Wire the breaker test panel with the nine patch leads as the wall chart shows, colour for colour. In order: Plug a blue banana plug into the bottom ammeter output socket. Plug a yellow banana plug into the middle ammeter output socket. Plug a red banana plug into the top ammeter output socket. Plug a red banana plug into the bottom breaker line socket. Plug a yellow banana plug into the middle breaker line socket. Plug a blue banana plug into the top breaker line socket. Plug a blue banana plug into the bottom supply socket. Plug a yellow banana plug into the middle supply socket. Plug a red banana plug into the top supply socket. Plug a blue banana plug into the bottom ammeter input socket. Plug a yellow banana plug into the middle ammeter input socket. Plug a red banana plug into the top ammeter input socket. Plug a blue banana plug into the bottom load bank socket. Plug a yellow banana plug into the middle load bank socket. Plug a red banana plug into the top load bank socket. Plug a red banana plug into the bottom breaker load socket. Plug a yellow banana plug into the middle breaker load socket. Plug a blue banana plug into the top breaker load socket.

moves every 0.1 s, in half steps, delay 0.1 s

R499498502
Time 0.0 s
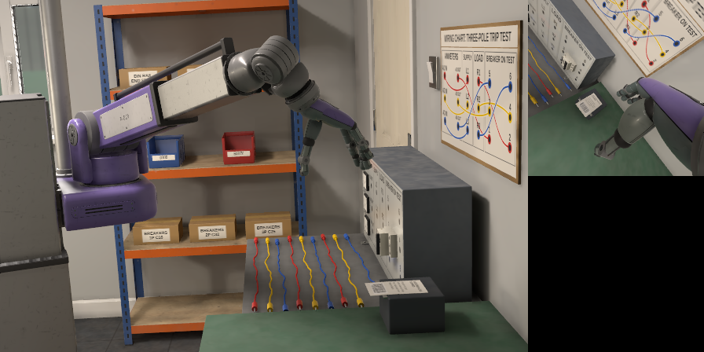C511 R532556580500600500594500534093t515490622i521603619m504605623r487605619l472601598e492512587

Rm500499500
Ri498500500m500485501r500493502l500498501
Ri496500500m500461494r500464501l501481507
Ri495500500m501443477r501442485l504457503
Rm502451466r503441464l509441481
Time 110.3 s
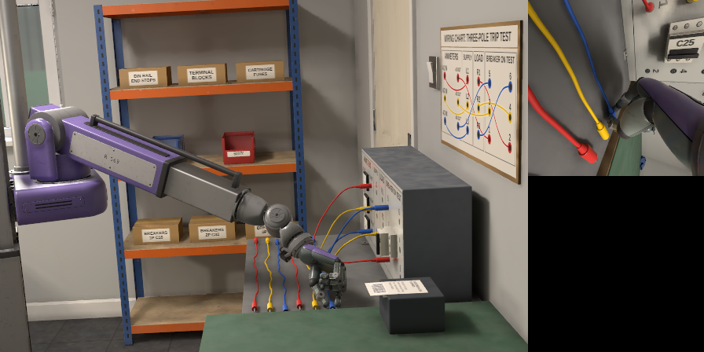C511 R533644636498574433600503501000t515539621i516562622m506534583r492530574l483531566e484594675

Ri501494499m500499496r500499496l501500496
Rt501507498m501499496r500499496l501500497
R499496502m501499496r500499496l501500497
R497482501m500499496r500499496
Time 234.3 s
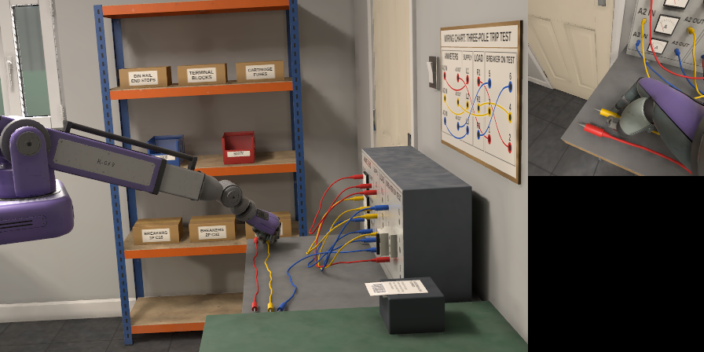C511 R497643772496587550600504501000t516538622i516561622m507533580r492530571l483530563e451592732

R497478501l500501501
R486474503
R473478508
R461486515
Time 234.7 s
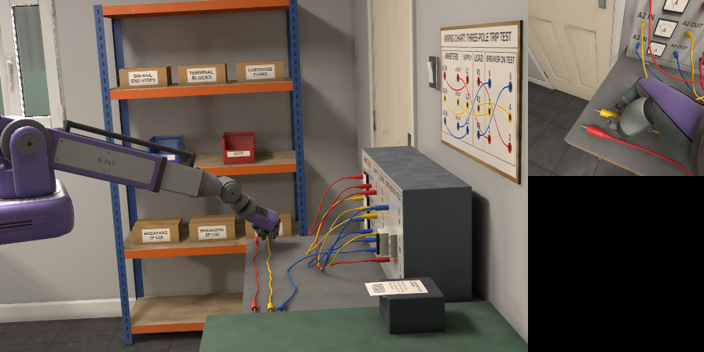C511 R496640773496587550600504501000t515538622i516561622m506533579r492530570l483531563e449588732

R458494516
R468502512
R481508507
hold
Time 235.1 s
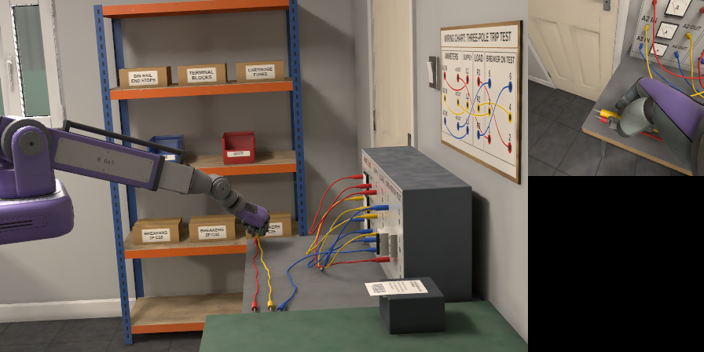C511 R489639776497587550600504500000t515538622i516561622m506533579r492530570l483531563e443588734

R497500501
R498498499t501505498
hold
hold
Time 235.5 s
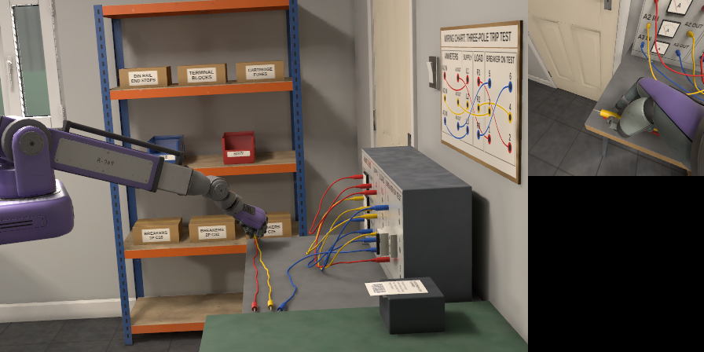C511 R488640776496587550600504501000t515538622i516561622m506533579r492530570l483531563e442589735

R499502497
R499506497
Rt501504499i500497499m500501500l501500501
Ri500498500m500501501r499500500l501500502
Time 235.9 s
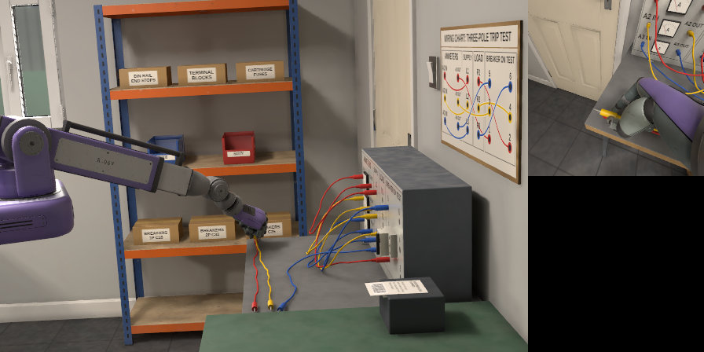C511 R488641776497587550600504501000t516538622i516561622m506533579r492530570l483531563e442589734

Rt499503500m500501502r499500501l500500503
Ri500498500r500500502
Rm500500502l500501503
Rt500503499m500501502r500500501
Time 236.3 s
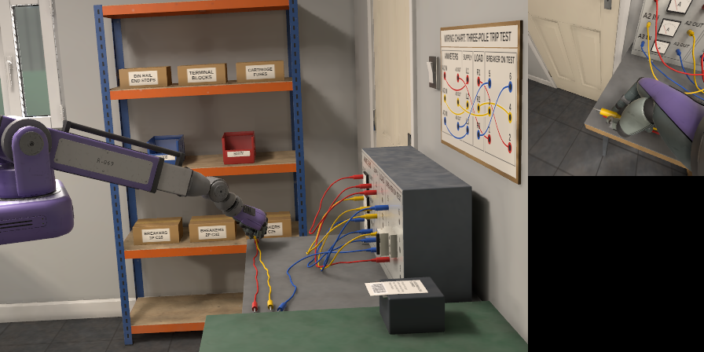C511 R488641776497587550600504501000t516538623i516562622m506534580r492530573l482531565e442589734

Rm500501502
Ri500498500m500501502r500500501l501500502
hold
Rm500500501
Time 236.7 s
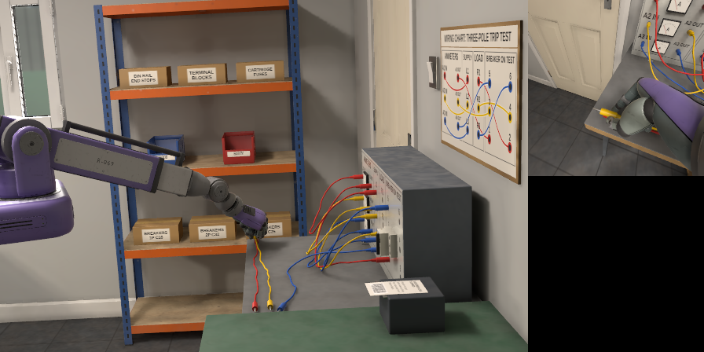C511 R488641776497587550600504501000t516538622i516562622m506535583r492530575l482531567e442589734

hold
Rt499502499m500500501
hold
hold
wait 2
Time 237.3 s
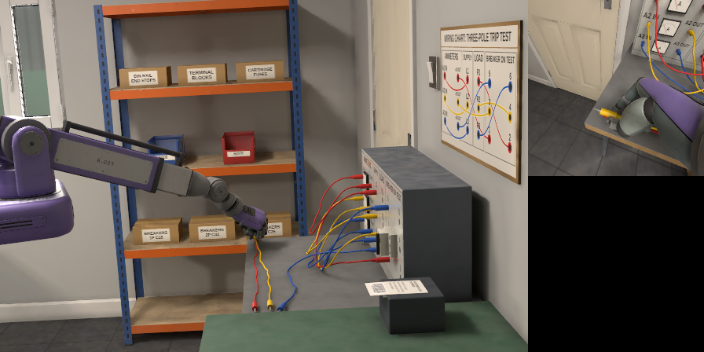C511 R488641776496587550600504501000t516537622i516562622m506535584r492530575l482531567e442589734

Rt500505499i500497500r499500500
Rt501508498i501494499m500499498r500500498l501500499
Rt501508497i501493498m500498496r500499496l501500497
R501498498m500498496l501500497
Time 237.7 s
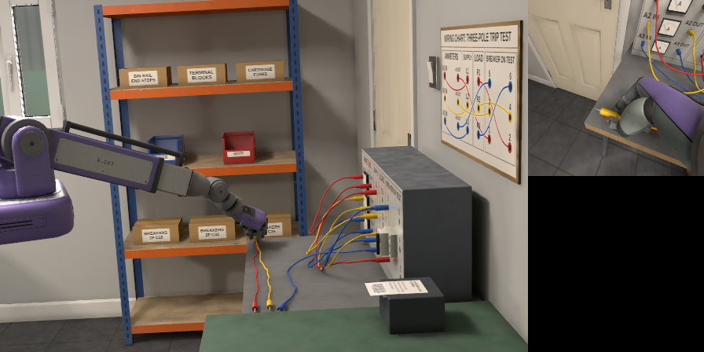C511 R488641776496587550600504501000t516538622i516562622m506534582r492530574l483531566e442589734

R503484492500506500500m500499496r500499496l501500497
R504466483502514501500m501499496r500499496l501500497
R505448470502522501500
R510440452502530501500t500507498i501493499m500499496r500500497l501500498
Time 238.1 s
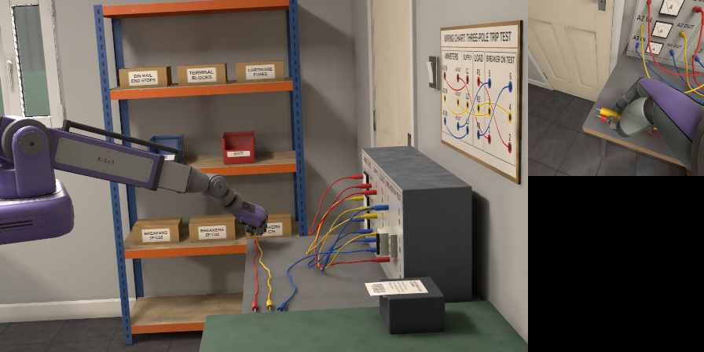C511 R489635773500586550600504492000t516538622i516562622m507533578r492529569l483531562e441584733

R517444430502536504500t500508498i501492499
R523452414502538504500t500509497i501490498m500500497r500500497l501500498
R528456403502540504500t501511496i502489497m500500497r500500496l501500498
R527460401501542503500t501514494i502489497m500500497l500500498
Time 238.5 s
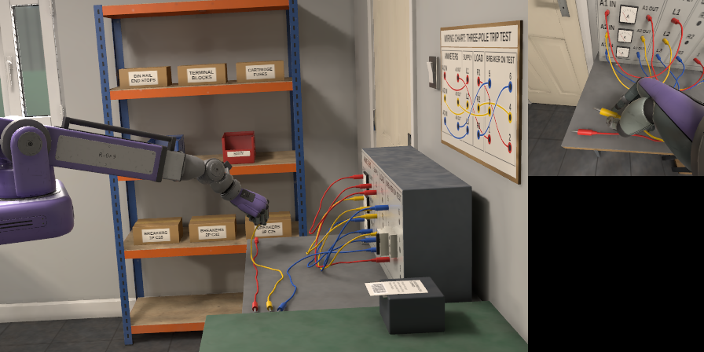C511 R494625757511586551594508467000t516538622i516561622m507533574r492529567l483531559e440575726

R528460399501542503500t501515494i502487497m500500497r499500497
R528460399501542503500t501516494i502485496r499500497l500500499
R528458399502542504500m500500498
R530460400501542503500
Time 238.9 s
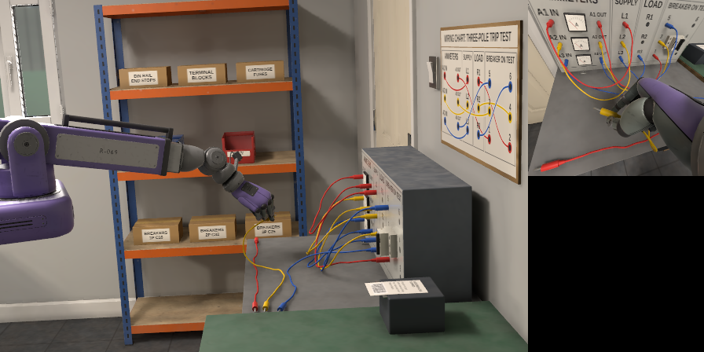C511 R500617737523585547580511441000t516538623i516560622m507533571r492528564l482531557e442568716

R532462401501542503500t502516493i502487496l501500500
R535464403501542503500
R543468406502544504500
R555474409502546504500
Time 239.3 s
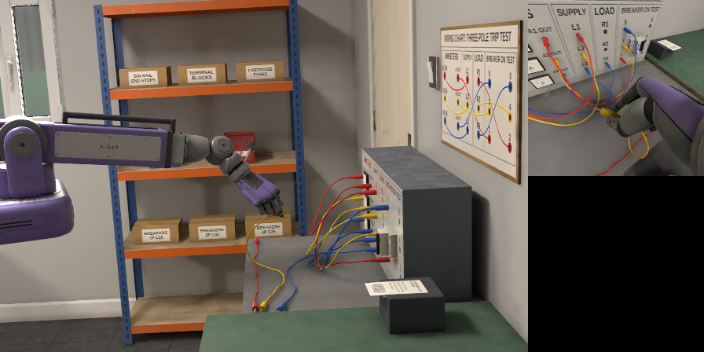C511 R508609717534585539559513420000t516539622i516561622m507533570r492528564l483531557e448561709

R569482416501546503500
R579490428501546503500
R589502441502546504500
R597512451501544506500
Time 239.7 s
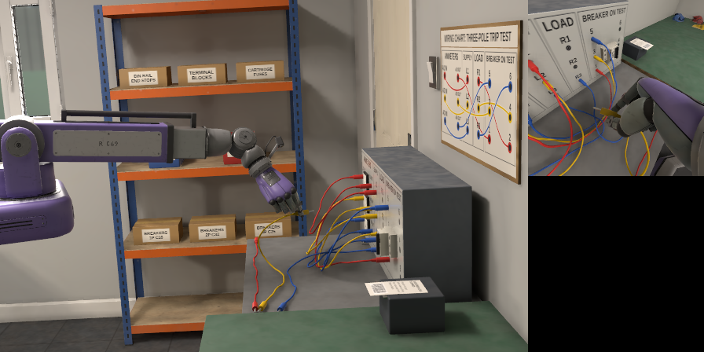C511 R524607701543586528530516406000t516539622i516561622m507533570r492528564l483531557e467559706

R600518461499540504500
R599518467501536503500
R590520476502528501500
R578520484500518500500
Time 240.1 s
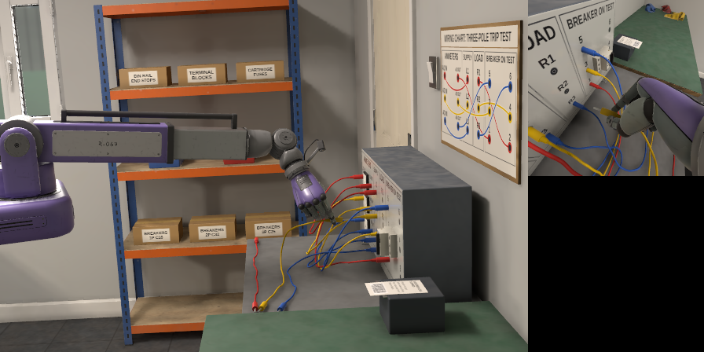C511 R544611694546587518505518402000t516539622i516561622m507533570r492528564l483531557e492562707

R559518491500510500500
R538514496
R519506500
R507500500t502510496i502490497
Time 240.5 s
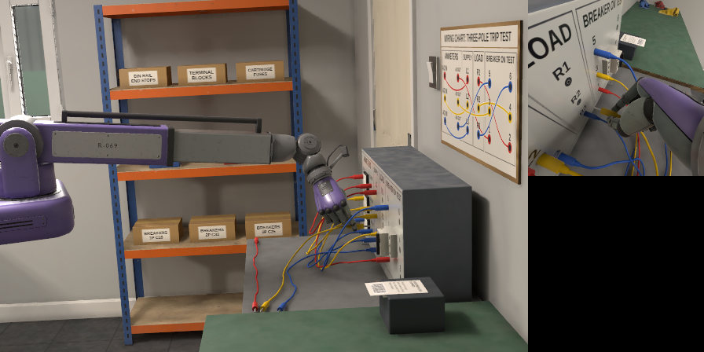C511 R554615694547587516500518402000t516539622i516561622m507533570r492528564l483531557e502565708

Rt501506498i501494499l501500501
Rm500500502r500501500l501500502
Rm500500503l501500503
Rr500501501
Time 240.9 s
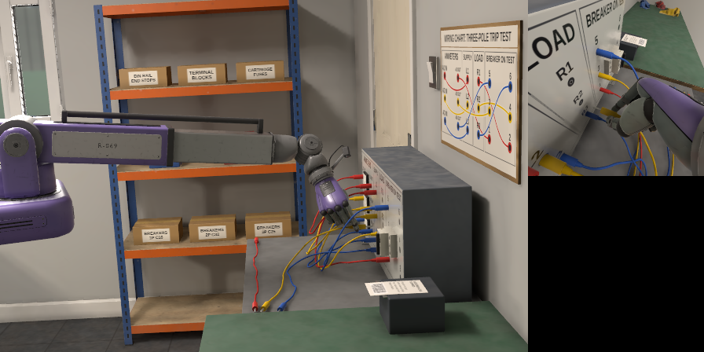C511 R554615694547587516500518402000t516538622i516561622m507533572r492529565l483531558e503565708

hold
R506498499
R518496498499502502500
R527496499
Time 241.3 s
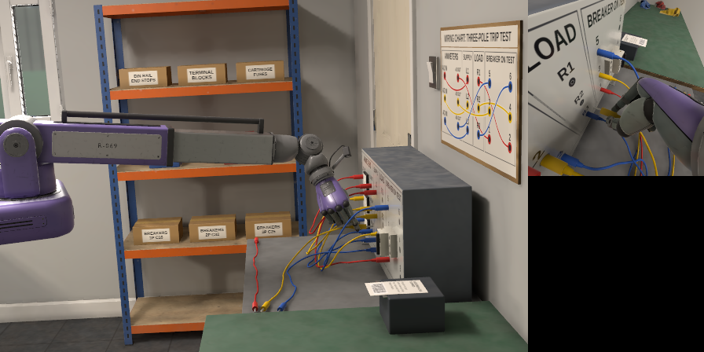C511 R556615693547587515500518402000t516538622i516561622m507533573r492529566l483531559e505565708

R530496498501502503500
R524496499
R518496498
R510496499
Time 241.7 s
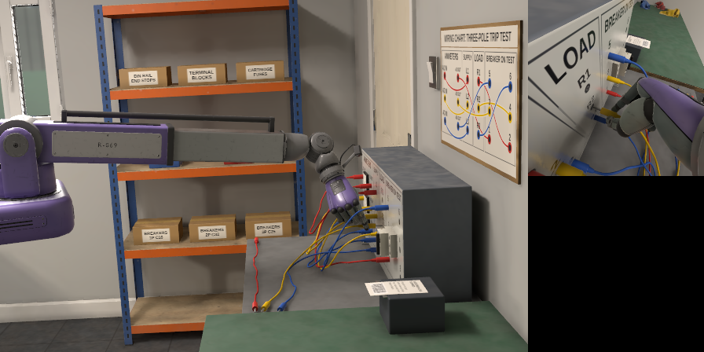C511 R561614694545588515499518402000t516538622i516561622m507533573r492529566l483531559e511564708

hold
hold
hold
R503498499t501512495i501490497m500500501
R509498501t502515494i502486496m500500499r499500498l501500500
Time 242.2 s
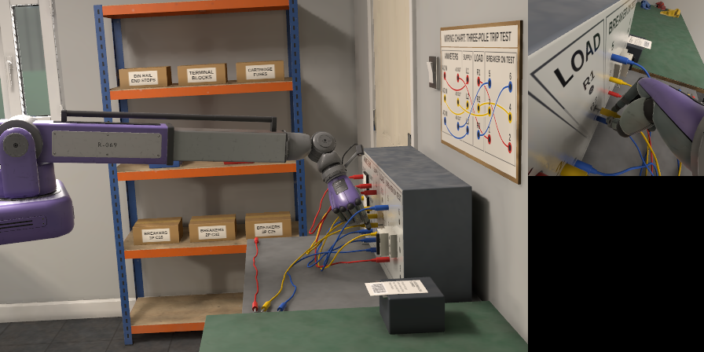C511 R562614694546588515499518402000t516538622i516561622m507533573r492529566l483531559e512564708

R512498500m500500498r499500497l501500499
R513498502t503517493i503482495
R514498500t505520491i504479493m500500498
R514500500t505522489i504476491r500500498
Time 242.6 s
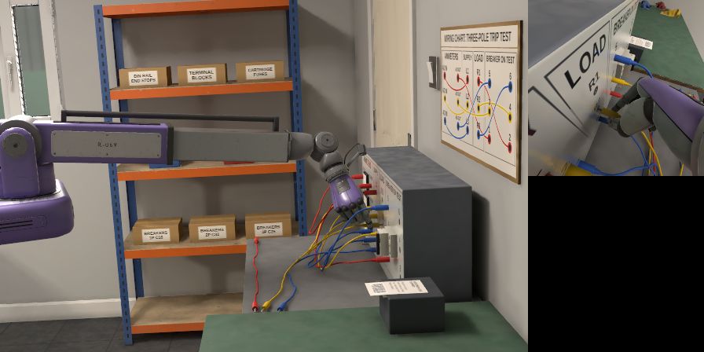C511 R564614694545588515498518402000t515539622i516561622m507533571r492529565l483531558e514564709

R516500501t506525488i504473490l501500500
R518500502t507527485i502470487
R519500503t509528485i504468486
R519500500
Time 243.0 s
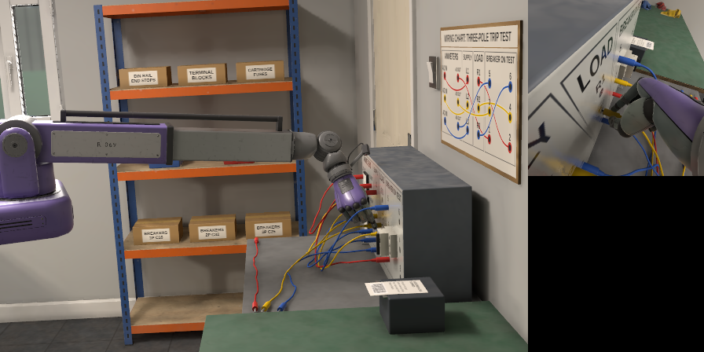C511 R566614694545588515498518402000t512540621i516561622m507533570r492529564l483531557e516564709

R516502501t511528485i506469487
hold
hold
R509502501
R504502501
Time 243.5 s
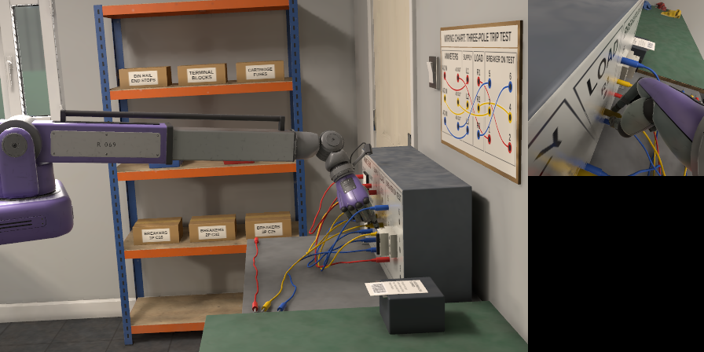C511 R567614694545588515498518402000t512540621i516561622m507533570r492529564l483531557e517564709

R500502500
R496500499t512528485m500500499
R493500500
hold
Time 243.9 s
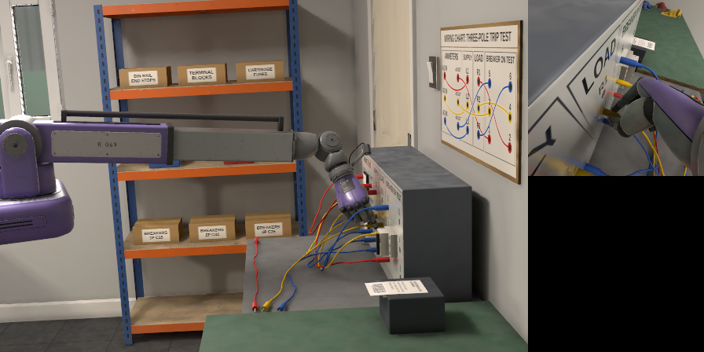C511 R566614694546588515499518402000t515540622i516561622m507533570r492529564l483531557e516564709

hold
hold
R500498500
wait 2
Rt507522490i504477492
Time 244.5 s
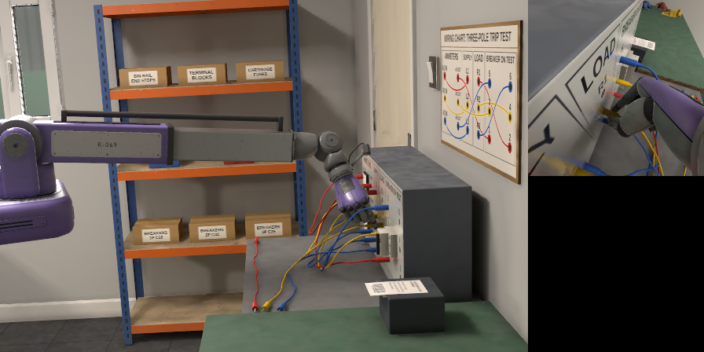C511 R566614694546588515499518402000t515539622i516561622m507533570r492529564l483531557e516564709

Rt503508497i501492498r500500499l501500500
Rt500499500i499500500r500500499l501500500
Ri499500500r499500500l500500501
R498500499t500499500i499500500r499500500l500500501
Rt500499500i500501500r500501500l500500501
Rt501497499i500502500r501500500l501500500
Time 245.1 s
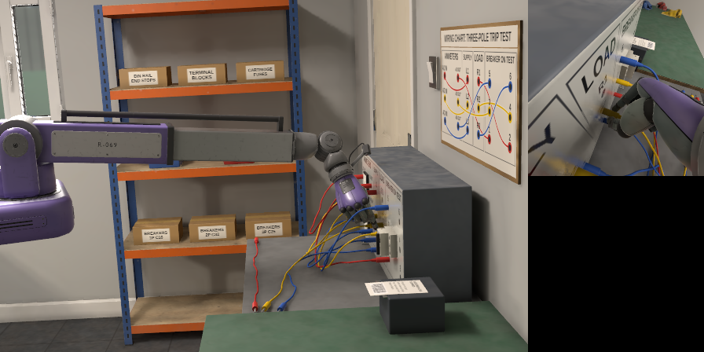C511 R566614694546588515499518402000t515537622i516564622m507533570r492529564l482531557e516564709

Rt500491500i499506501m500500504r500500503l501500503
Rt500490500i499508500m500501505l501500505
Rt500493500i500505500m500502511r499501509l500501509
R497494498t500497500i500499500m500501506l500501506
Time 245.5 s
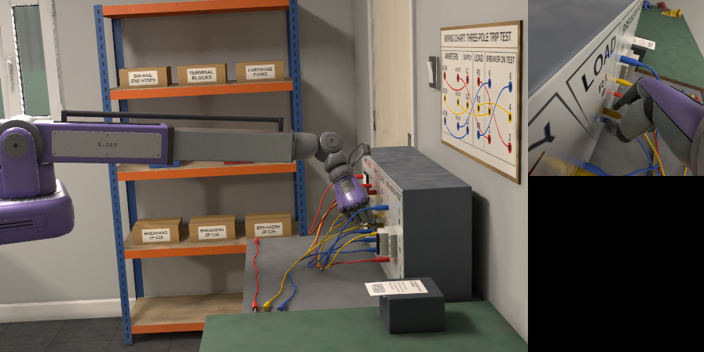C511 R566614694546588515499518402009t515528622i515571623m507534576r492529570l483530562e516564709

R488482500m500501504r499501506
R474470500500498500500m499501503l500501502
R448466502498490499500i500499500r500501503l500501502
R424470503498482499500m500501503l500501502
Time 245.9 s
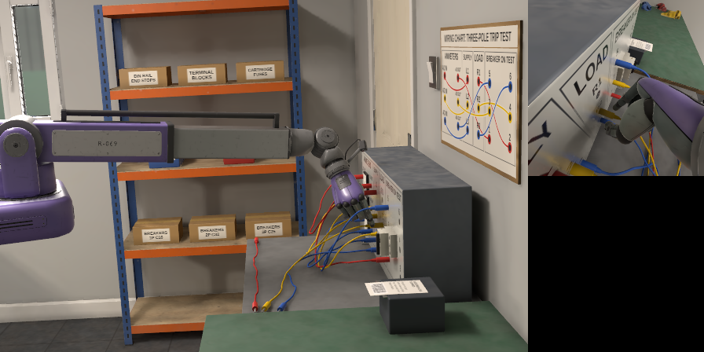C511 R563611694545588516500518402009t515527622i515568623m506535581r491530576l482532566e513562709

R403478505499474497500m500501503r500501502l500501504
R394486509499468497500m500501503
R386490509499464497500m500501503l500500502
R385490508498464496500t500501500i500497499l500500501
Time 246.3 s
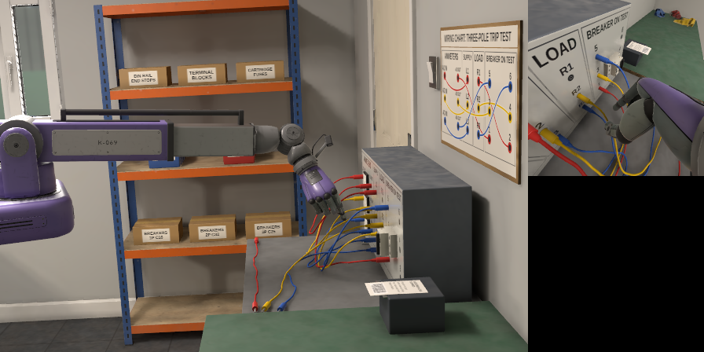C511 R540607696543587525523516404010t515527622i515568623m506536585r491531578l482532570e484558704

R385490508499464497500i500497500
R386490509499464497500t501508498i501491499m500499499r500499498l500500499
R392492515499464497500t500501500i500503500m500500501r500500499l500500501
R400496525499462497500t500501501i500502500
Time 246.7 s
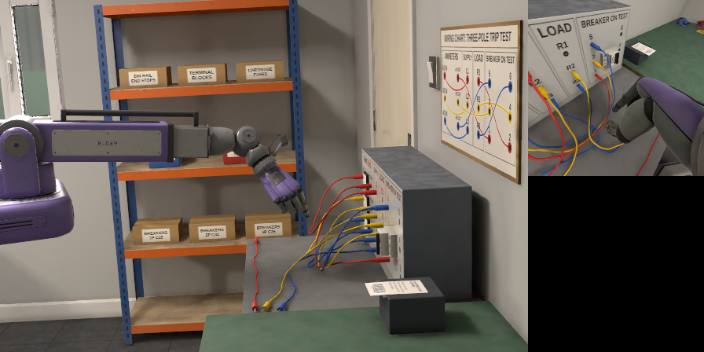C511 R516605699537586534547514413002t515532621i516562622m506536586r491531578l482532570e457557699

R436504546498458496500i500502500
R472512572498456496500i500499500
R489520593499456497500
R482526603499456497500
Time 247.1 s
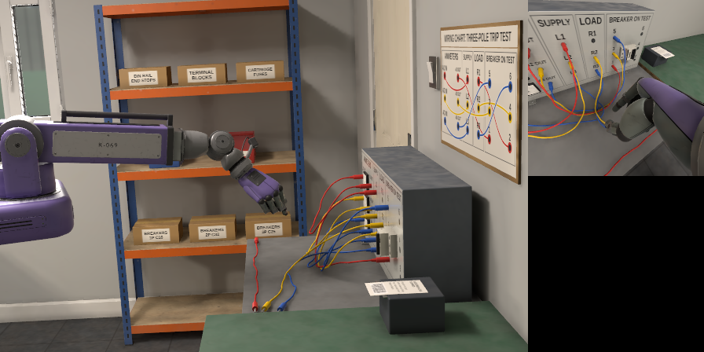C511 R506607713528586542571511431005t515530622i516565623m506536587r491532578l482532570e446560702

R473534607499458497500
R466538607499460497500
R459540602499462497500
R455540597499462497500
